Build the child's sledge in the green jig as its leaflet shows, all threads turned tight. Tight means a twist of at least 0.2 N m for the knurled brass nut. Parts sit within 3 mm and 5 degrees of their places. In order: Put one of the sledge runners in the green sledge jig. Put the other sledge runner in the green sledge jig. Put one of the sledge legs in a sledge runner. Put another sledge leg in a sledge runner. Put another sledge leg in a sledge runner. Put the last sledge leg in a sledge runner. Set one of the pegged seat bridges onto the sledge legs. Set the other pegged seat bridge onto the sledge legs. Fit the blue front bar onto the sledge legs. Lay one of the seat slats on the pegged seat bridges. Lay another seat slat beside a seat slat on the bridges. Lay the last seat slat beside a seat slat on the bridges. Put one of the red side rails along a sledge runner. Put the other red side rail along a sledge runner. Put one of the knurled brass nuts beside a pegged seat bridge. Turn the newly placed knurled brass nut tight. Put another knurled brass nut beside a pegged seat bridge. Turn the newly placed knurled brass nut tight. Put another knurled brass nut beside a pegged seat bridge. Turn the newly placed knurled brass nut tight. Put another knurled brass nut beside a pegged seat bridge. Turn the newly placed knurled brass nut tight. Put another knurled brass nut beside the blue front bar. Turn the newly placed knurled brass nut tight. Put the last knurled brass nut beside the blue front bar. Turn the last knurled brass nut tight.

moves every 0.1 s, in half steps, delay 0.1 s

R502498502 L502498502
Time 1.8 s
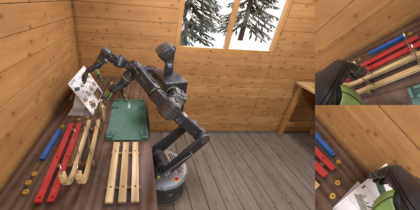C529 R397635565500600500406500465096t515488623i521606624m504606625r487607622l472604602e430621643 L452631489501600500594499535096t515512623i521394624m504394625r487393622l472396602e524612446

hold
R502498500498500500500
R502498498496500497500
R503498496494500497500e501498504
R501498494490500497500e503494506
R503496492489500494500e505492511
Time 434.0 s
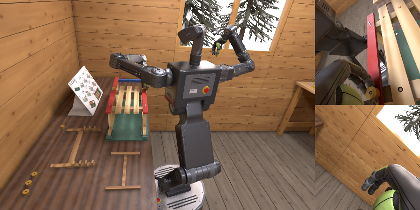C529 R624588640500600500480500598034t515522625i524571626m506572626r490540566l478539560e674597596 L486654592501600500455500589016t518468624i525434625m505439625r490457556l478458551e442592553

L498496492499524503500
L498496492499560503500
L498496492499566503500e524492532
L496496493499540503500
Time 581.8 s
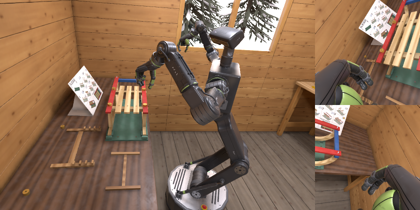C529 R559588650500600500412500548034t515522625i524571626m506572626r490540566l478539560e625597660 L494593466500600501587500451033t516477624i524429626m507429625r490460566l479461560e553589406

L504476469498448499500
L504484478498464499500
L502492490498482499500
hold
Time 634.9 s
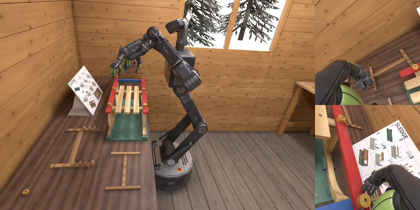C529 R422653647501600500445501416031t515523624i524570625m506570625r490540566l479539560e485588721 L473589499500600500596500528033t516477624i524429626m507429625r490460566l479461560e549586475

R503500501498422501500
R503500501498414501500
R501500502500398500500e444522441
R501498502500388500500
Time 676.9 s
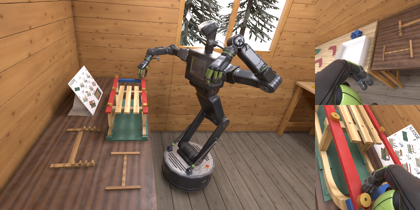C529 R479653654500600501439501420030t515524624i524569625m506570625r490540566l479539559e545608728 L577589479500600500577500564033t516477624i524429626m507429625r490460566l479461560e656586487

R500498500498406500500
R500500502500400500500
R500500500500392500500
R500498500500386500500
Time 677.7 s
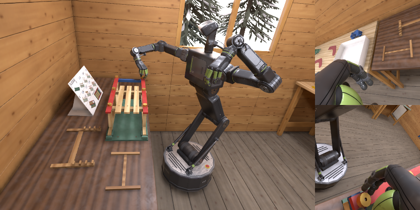C529 R479653654499600499579500438030t515524624i524569625m506570625r490540566l479539559e518597713 L577589479500600500577500564033t516477624i524429626m507429625r490460566l479461560e656586487

R500496502502384500500
R502498502502384500500t500504500i500495500m500495500
R500498502502384500500e467480450
R500498502502392502500t500504500i500495500m500495500
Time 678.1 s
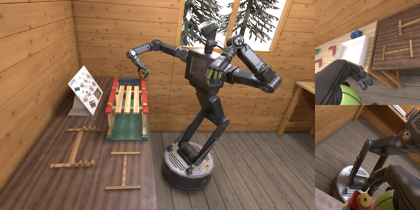C529 R479652654500600499598500519026t515526624i524567625m506567625r490540566l479539559e505593700 L577589478500600500577500564033t516477624i524429626m507429625r490460566l479461560e656586487

R500498500502430502500t500503500i500495500m499500500
Rt500503500m500501500
R500498502500496500500t500502499i499499499m500498499
Rt500506498i499496498m500495498r500500498l500500499
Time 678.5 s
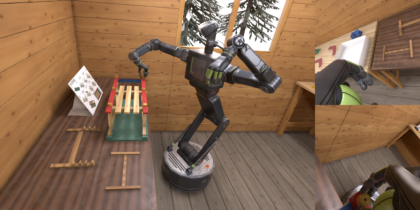C529 R479652654500600500582500557022t515528624i525564626m506566625r490540566l479539559e502590695 L577589478500600500577500564033t516477624i524429626m507429625r490460566l479461560e656586487

R502500502t501511497i498494498m500493498r500500497l500500497
R502498502500508500500t501511497l501500497
R502498502500548500500r500500497
R502500502500590502500r500500497l501501498
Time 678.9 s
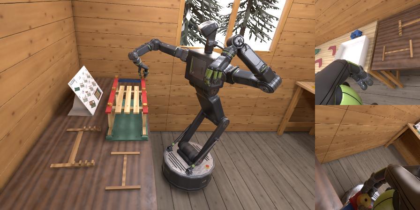C529 R479652654500600500585500552019t515530624i523563625m506565625r490540563l479539557e502590695 L577589478500600500577500564033t516477624i524429626m507429625r490460566l479461560e656586487

R502498502500612502500l500500498e527510540
R502498500500616500500r500500497l500500498
R502500500498614500500l500500498
R502500500498616502500
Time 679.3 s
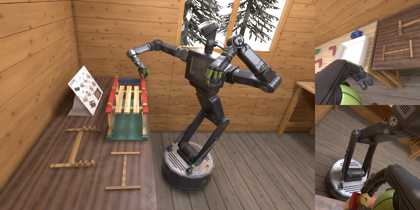C529 R479652654500600501596500474019t515530624i523563625m507565625r490540560l479540554e507593702 L577589479500600500577500564033t516477624i524429626m507429625r490460566l479461560e656586487

R502498500500616502500r500501497l500501498
R502498498500614500500
R502500498500614500500
R500500498500614500500e592540552
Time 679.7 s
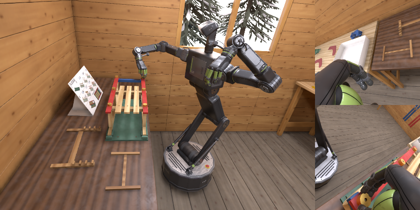C529 R479652654500600501544500410019t515530624i523563625m507564625r490541557l479541552e522599717 L577589479500600500577500564033t516477624i524429626m507429625r490460566l479461560e656586487

R500500498500610502500r500501499l500501499
R500500498498604502500
R500498500498598500500
R498498498500590500500t500511497r499501499e543514515
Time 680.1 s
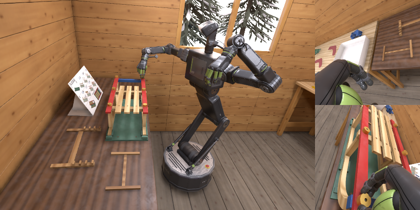C529 R480652654500600500466500406019t515530624i523563625m507564625r490542556l478542551e539606726 L577589479500600500577500564033t516477624i524429626m507429625r490460566l479461560e656586487

R498500498500586500500
R498498500500586500500
R498500500500586500500
R498500500500588500500e471494492
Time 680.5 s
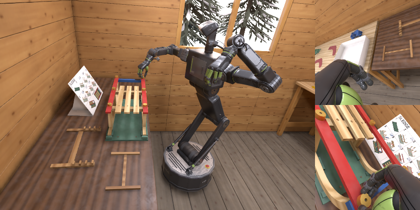C529 R480652653500600500417500444019t514530624i523562625m507565625r490542556l478542551e546607728 L577589479500600500577500564033t516477624i524429626m507429625r490460566l479461560e656586487

R498498500500592500500
R498500502502598500500
R498500502502604500500
R498500502500608500500
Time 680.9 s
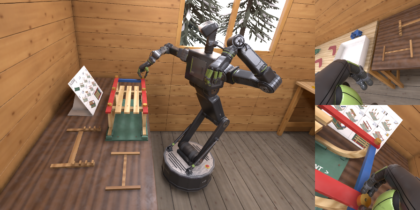C529 R479653653500600500400500510019t514530624i523562625m507565625r490542556l478542551e535604724 L577589478500600500577500564033t516477624i524429626m507429625r490460566l479461560e656586487

R498500502500612500500e394456423
R500498504502616500500t502509498i500496499
R500498504502618498500t501504499i500498499m500498499
R500500504502614498500t500499500i500501500m500501500e439476426
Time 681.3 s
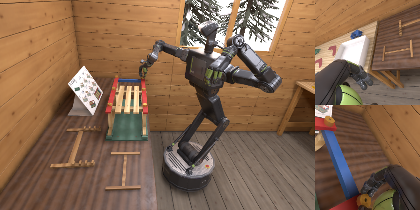C529 R479653653499600500440500580019t514529624i524562625m507564625r490542556l478542551e513595709 L577589478500600500577500564033t516477624i524429626m507429625r490460566l479461560e656586487

R502498502500578500500t500497500i499503500m500503500
R502496502500532502500t500496500i499505500m500504500
Rt500497500i500504500m500503500
Ri500504500r500500501l500500501
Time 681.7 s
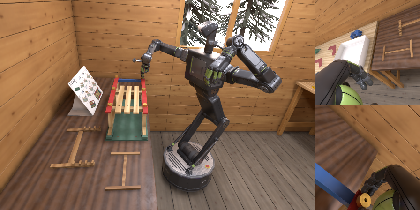C529 R479652653499600500482500598026t514526624i523566625m507568625r490542556l478542551e505592699 L577589478500600500577500564033t516477624i524429626m507429625r490460566l479461560e656586487

R500500500500496500500r500500503l500498504
R500500500500462500500t501499500i500502500r500499504l500499503
R502500500500416498500r500498507l501498505
R504498502498390498500r500500504l500500503
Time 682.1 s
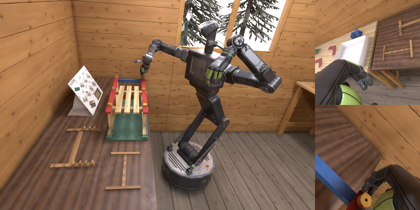C529 R479653653500600500463500593029t514525624i523569625m507569625r490542559l478540554e506593701 L577589478500600500577500564033t516477624i524429626m507429625r490460566l479461560e656586487

R504498504498384500500r500501504l500500503
R502498502498386502500t500499501r500500502l500500502
R502498500498388502500r500499503
R502498500498394502500l501500501
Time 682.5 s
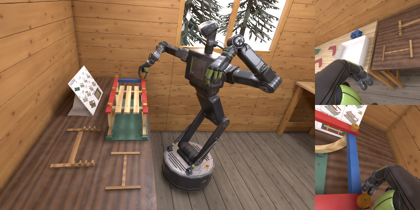C529 R479653653501600500406501535031t515524624i523570625m507569625r490541564l478540558e522599717 L577589479500600500577500564033t516477624i524429626m507429625r490460566l479461560e656586487

R502498502498398502500l501500501e604540549
R500496502498404502500
R500496500498408500500
R500498502498412500500l500499501e533510510
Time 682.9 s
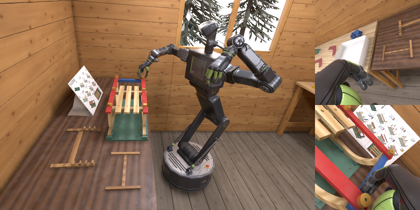C529 R479653653500600501407500463031t515524625i523570625m507569625r490541566l479540559e541606727 L577589479500600500577500564033t516477624i524429626m507429625r490460566l479461560e656586487

R498498502498414500500
R498498500498414500500e494506498
R498498500498414500500
R498498500498410500500
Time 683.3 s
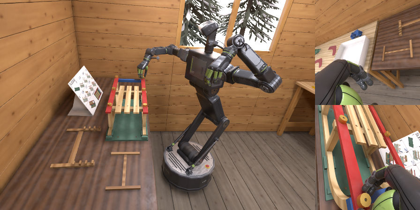C529 R479652653500600501448501415031t515524625i523570625m507569625r490541566l478539560e544607728 L577589479500600500577500564033t516477624i524429626m507429625r490460566l479461560e656586487

R500500502500402500500
R500500502500396500500
R500498500498390500500
R500498500498384500500
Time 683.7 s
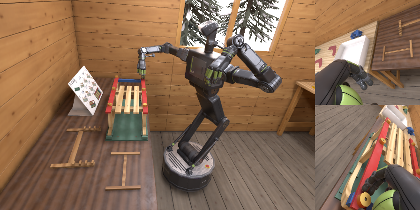C529 R479653654500600501518501402031t515524625i523570625m507569625r490541566l478539560e533603723 L577589479500600500577500564033t516477624i524429626m507429625r490460566l479461560e656586487

R500498500500382500500
R500498500502384500500e417468430
R502498500502384500500
R500498500502384500500e439476432
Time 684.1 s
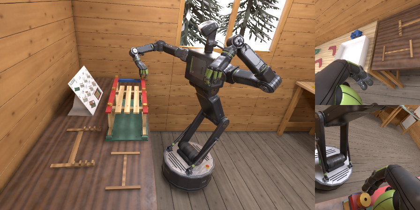C529 R479653654500600499586500449031t515524625i523570625m507569625r490541566l478539560e515596711 L577589479500600500577500564033t516477624i524429626m507429625r490460566l479461560e656586487

R500500500502384500500t500502500m500499500
R500498502502384500500t500506500i501491500m500495500e462480446
R502498502500384500500
R502498502500412502500t500506500i500496500m500495500
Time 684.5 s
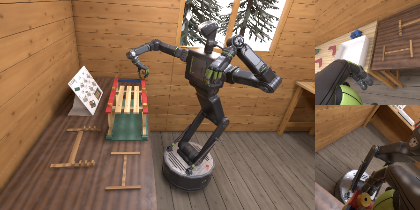C529 R479653654500600499595500531024t515527625i524565625m507567625r490541566l478539560e504592698 L577589478500600500577500564033t516477624i524429626m507429625r490460566l479461560e656586487

R502498500502458502500t500503500i499500500m500499500
Rt500506498i499497499m500498499r500500499l501500499
Rt500510497i499494498m499497498r500500497l501500497
hold
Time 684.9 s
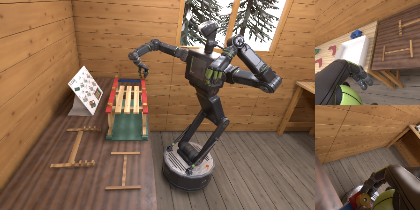C529 R479653654500600500582500557021t516529625i524564625m507565625r490540566l479539559e502591695 L577589478500600500577500564033t516477624i524429626m507429625r490460566l479461560e656586487

Ri499494499m500496499r500500497l501500497
Rr500500497l501501497
R502498504
R502498504r500500497l500500498
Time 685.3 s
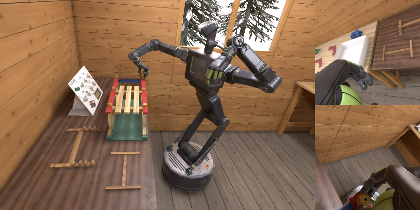C529 R479653654500600500582500557020t515529624i524563626m506564625r490540562l479539555e502591695 L577589478500600500577500564033t516477624i524429626m507429625r490460566l479461560e656586487

Rr500501497l500500498
hold
Rt500510498r500501497l500501498
R502498502500510500500
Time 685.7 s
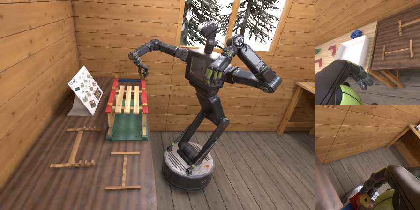C529 R479653654500600500582500557020t515529625i523563626m506564625r490541559l479540553e502591695 L577589478500600500577500564033t516477624i524429626m507429625r490460566l479461560e656586487

R502498502500552500500e507498510
R502498502498594500500t500510497r500501499l500501499
R504498502498612502500
R504498502500614500500
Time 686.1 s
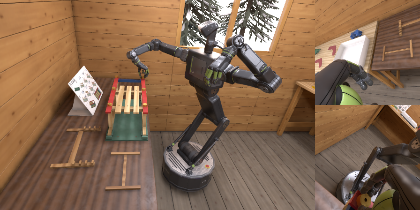C529 R479653654500600500599500514020t514529624i524562626m507565625r490542557l478541551e504591698 L577589478500600500577500564033t516477624i524429626m507429625r490460566l479461560e656586487

R504498502500614500500
R502498500500616500500t502511497m499495498r499501499l500501500
R502498500500616502500t503512497i500495498m499494498
R502498500500616502500t503513497i499494498
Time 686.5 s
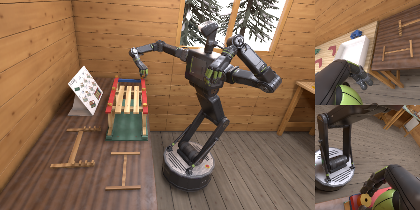C529 R479653654500600501576500435019t513529624i524562626m506565625r490543556l478542551e514596710 L577589479500600500577500564033t516477624i524429626m507429625r490460566l479461560e656586487

R502498500498616502500m500493498
R502500500498614500500e592538552
R500498498500610500500
R500498498500602500500e570530529
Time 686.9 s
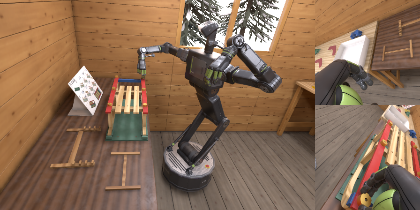C529 R480653654500600500501500400019t514530624i524562625m506565626r489543556l478542551e532603723 L577589479500600500577500564033t516477624i524429626m507429625r490460566l479461560e656586487

R500498500500596502500
R500498500500590502500
R500500500500586500500e524508506
R500498500500584500500
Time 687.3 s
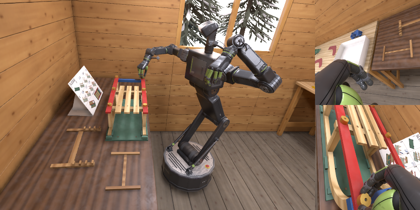C529 R480653653500600501437500422019t514530624i524563625m506565626r489543556l478542551e545607728 L577589479500600500577500564033t516477624i524429626m507429625r490460566l479461560e656586487

R498498500500586500500
R498500500500590500500
R500498502500594500500
R500498502500596500500
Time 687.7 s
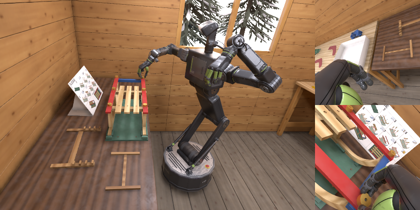C529 R480653653500600500403500476019t514530624i524563625m506565626r489543556l478542551e542606727 L577589479500600500577500564033t516477624i524429626m507429625r490460566l479461560e656586487

R498500502500602500500
R498500502500608500500
R500498502502614500500e390460419
R500498504502616498500t501510497i499495498m500495497
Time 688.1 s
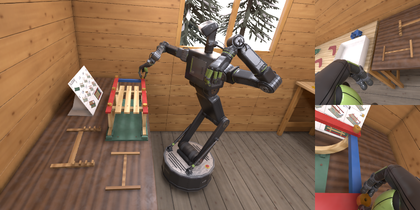C529 R479653653500600499413500549019t515530624i524563625m506565626r489543556l478542551e523600718 L577589478500600500577500564033t516477624i524429626m507429625r490460566l479461560e656586487

R500498504502616500500t500504499i500498499m500498499
R502498504502612500500t500499500i500501500m500501500e443474434
R502498504502574500500t500498500i500504501m500503501
R502496504500528500500t500496500i500505500m500505500
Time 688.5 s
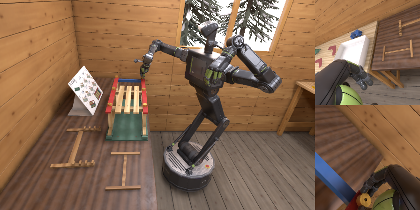C529 R479653653500600500476500597021t514528625i524563625m507566626r489543556l478542551e507593701 L576589478500600500577500564033t516477624i524429626m507429625r490460566l479461560e656586487

Rt501495500i500507500m500505500r500499502l500500502
Ri500504500m500503500r500498506l501498505
Rt501498500r500499504l501496505
Rl501498505
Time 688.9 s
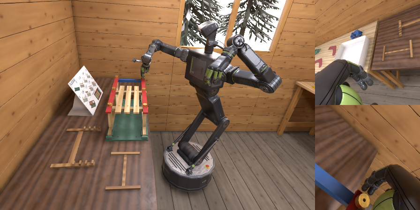C529 R479653654500600500481500598032t515523625i524570625m507570626r490541560l478541554e505592700 L577589479500600500577500564033t516477624i524429626m507429625r490460566l479461560e656586487

R500500500r501498503l500500503
R500500498r501498504l500501503
R500500500 L502498502
Rr500500502l501500501
